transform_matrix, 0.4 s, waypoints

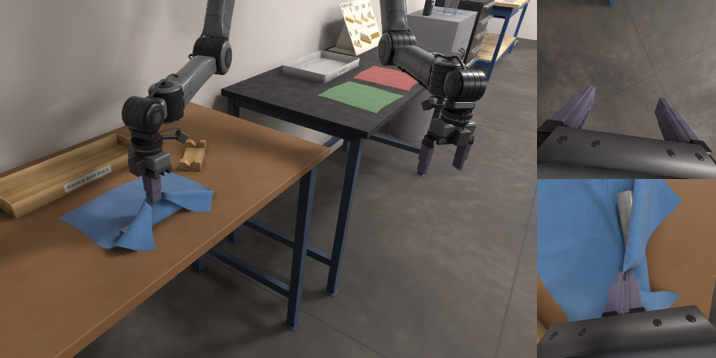R 476 -522 934, 0 0 -100, 79 61 0, 2. L 585 184 999, 0 0 -100, 0 100 0, 94. Camera 1323 -497 1489, -81 25 -52, 27 96 4
right matrix: -0.614 0.790 0.000 0.476 0.790 0.614 0.001 -0.522 0.000 0.000 -1.000 0.934; gripper: 0.002
left matrix: -1.000 0.000 0.000 0.585 0.000 1.000 -0.001 0.184 0.000 -0.001 -1.000 0.999; gripper: 0.094

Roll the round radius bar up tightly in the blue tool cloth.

right matrix: -0.614 0.789 -0.001 0.464 0.789 0.614 0.000 -0.530 0.001 -0.001 -1.000 0.900; gripper: 0.004
left matrix: -1.000 -0.001 0.000 0.586 -0.001 1.000 0.000 0.184 0.000 0.000 -1.000 0.999
